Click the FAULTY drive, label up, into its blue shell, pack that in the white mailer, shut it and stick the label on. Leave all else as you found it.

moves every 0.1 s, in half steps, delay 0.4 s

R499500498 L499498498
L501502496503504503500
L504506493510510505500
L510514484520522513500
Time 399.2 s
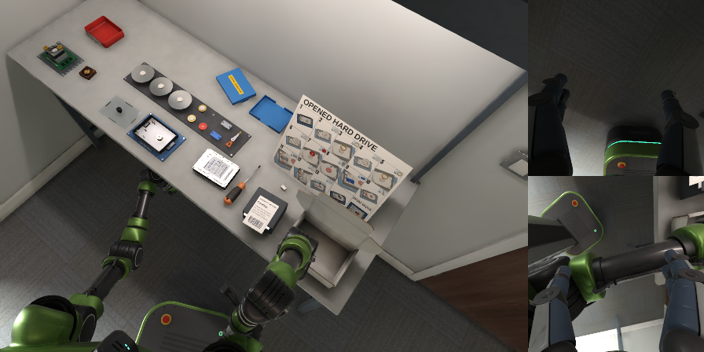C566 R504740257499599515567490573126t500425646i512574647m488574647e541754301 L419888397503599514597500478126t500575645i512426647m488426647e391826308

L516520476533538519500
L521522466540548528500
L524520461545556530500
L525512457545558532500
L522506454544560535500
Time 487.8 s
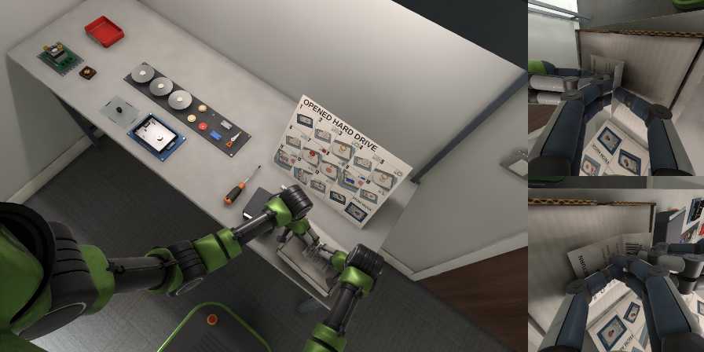C566 R562776302450574545444433549000t500501642i512505646m488502646e536710213 L554772309550574456444567549000t500505643i512494645m488494645e464707277

Rt500496501
Rt500495502m500501501
Rt500498501i500499499m500498500 Lt500488494i500512494m500511494
Lt500501500i500501500m500501500
Rt500499501 Lt500501500i500499500m500499500
Ri500499500 Lt500502500i500497500m500497500
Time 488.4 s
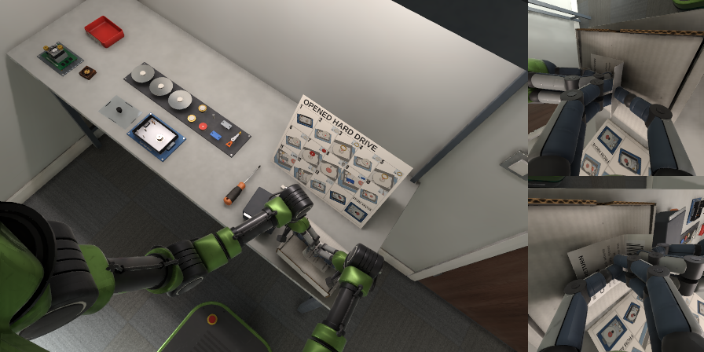C566 R562776303450574545444433549000t500500642i512505646m488502645e536710213 L554772309550574456444567549000t500505643i512494645m488494645e464707277

Lt500503500i500496500m500496500
Rt500499501i500498499m500497499 Lt500508500i500492500m500491500
Ri500498499 Lt500511502i500492501m500492501
Lt500513502m500493501
Rt500499501 Lt500512503i500496501
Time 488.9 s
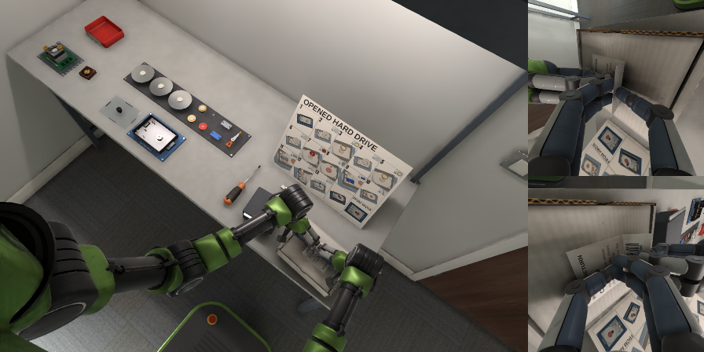C566 R562776303450574545444433549000t500501642i512505646m488502645e536710213 L554772309550574456444567549000t500508643i512492645m488492645e464707277

Rt500497502i500501500m500500501 Lt500510503i500496501
Rt500496502 Lt500507502
R497506497 Li500496501
Rm500501500 L501498496499500498500t500502501
Rt500496501m500501500 L499494498499500496500t500501501
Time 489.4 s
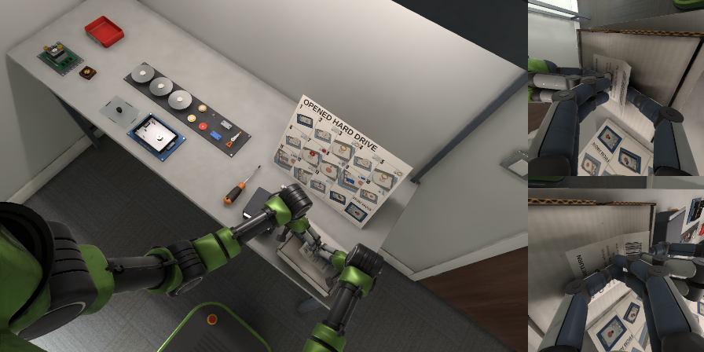C566 R562776303450574545444433549000t500501642i512505646m488502645e536710213 L553771310550574456444567549020t500521645i512484646m488483646e464707277

L498488499496502493500t500499501
Rt500495501i500501500 L496478501493502490500t500498500i500497501
Rm500501501 L491468505490502488500t500497500i500497501
Rt500495502i500502501 L486460510490500488500t500496499
Rt500497502i500499500m500496499 L484460511491500490500t500494499i500501500
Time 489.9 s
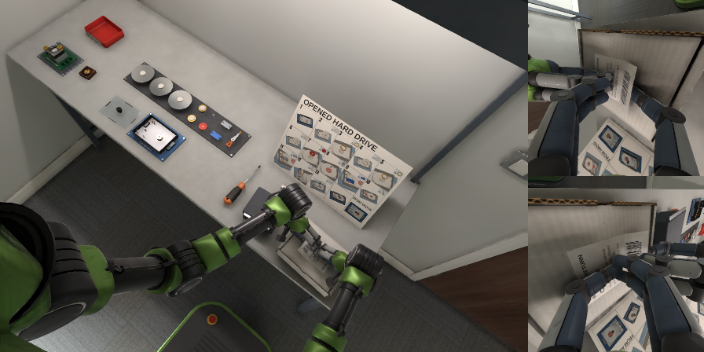C566 R562776302450574545444433549000t500500642i512505646m488503646e536710213 L553771309551574456445568549026t500525646i512482646m488483646e464707277

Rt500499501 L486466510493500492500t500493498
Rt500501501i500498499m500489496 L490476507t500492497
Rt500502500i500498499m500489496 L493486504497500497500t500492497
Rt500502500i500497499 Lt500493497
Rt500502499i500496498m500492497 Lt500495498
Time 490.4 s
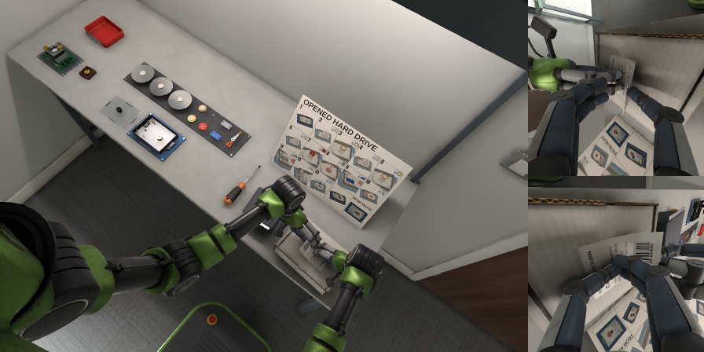C566 R562776303450574545444433549000t500498642i512505646m488511649e536710213 L552765310556566450451575544026t500525647i512480647m488483646e461708278

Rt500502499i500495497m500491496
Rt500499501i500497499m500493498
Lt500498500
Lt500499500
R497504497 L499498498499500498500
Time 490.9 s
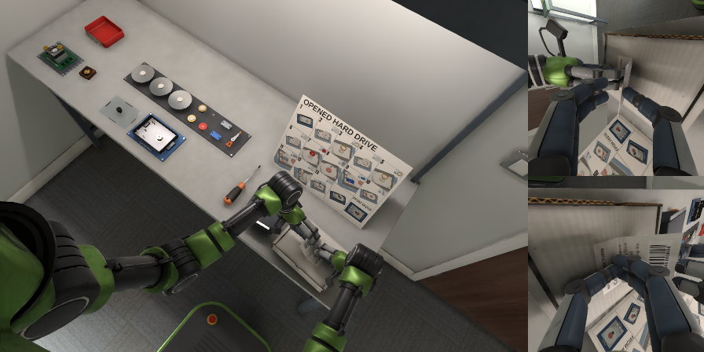C566 R562776303450574544444433549000t500501642i512506646m488506647e536710213 L552762311557564449452577543019t500518645i512481647m488483646e460708278

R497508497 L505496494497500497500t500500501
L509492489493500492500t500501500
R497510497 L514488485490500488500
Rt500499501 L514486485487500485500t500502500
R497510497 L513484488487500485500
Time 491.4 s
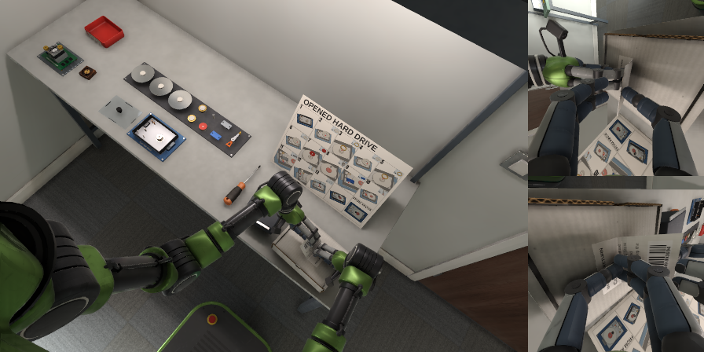C566 R562776303450574544444433549000t500501642i512506646m488506648e536710213 L552762311558564449453577542018t500517645i512481647m488483646e460708278

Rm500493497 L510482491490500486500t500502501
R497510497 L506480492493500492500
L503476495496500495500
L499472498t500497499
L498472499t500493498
